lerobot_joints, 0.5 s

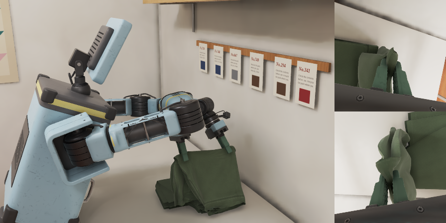R joints 127 18 -101 104 -87 96 -95, 460 -88 1010, 13 -28 -95, 3 96 -28, 10. L joints 108 3 -79 57 83 -62 -128, 655 -85 1006, 29 -48 -83, -8 -87 48, 11. Torso joints 439. Base. Camera -94 -1407 1589, 33 90 -26, 93 -35 -3
{"right_j1.pos": 127.5, "right_j2.pos": 18.5, "right_j3.pos": -100.7, "right_j4.pos": 104.4, "right_j5.pos": -87.5, "right_j6.pos": 96.3, "right_j7.pos": -95.4, "right_grip.pos": 9, "left_j1.pos": 107.7, "left_j2.pos": 3.3, "left_j3.pos": -78.8, "left_j4.pos": 57.4, "left_j5.pos": 83.4, "left_j6.pos": -62.2, "left_j7.pos": -128.1, "left_grip.pos": 10, "t1.pos": 439.1, "forward.pos": 0.0, "left.pos": 0.0, "turn_left.pos": 0.0}

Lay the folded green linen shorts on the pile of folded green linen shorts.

{"right_j1.pos": 124.0, "right_j2.pos": 11.8, "right_j3.pos": -102.4, "right_j4.pos": 100.5, "right_j5.pos": -90.7, "right_j6.pos": 94.3, "right_j7.pos": -92.0, "right_grip.pos": 5, "left_j1.pos": 102.9, "left_j2.pos": 10.0, "left_j3.pos": -77.5, "left_j4.pos": 62.5, "left_j5.pos": 84.0, "left_j6.pos": -59.7, "left_j7.pos": -131.2, "left_grip.pos": 6, "t1.pos": 439.1, "forward.pos": 0.0, "left.pos": 0.0, "turn_left.pos": 0.0}
